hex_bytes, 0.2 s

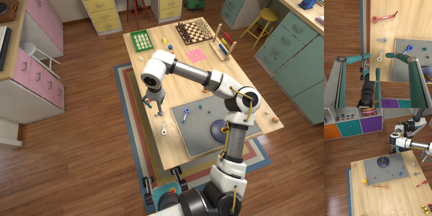R -33 678 316, 0 100 0, 99 0 -15, 54, tips 0 -33 200, 29 16 200, -29 16 200. Base. Camera 926, 0 91 42, 100 0 0

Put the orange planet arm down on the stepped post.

8AE8B57C28018017F1B098008008008008008008008008007FF805800
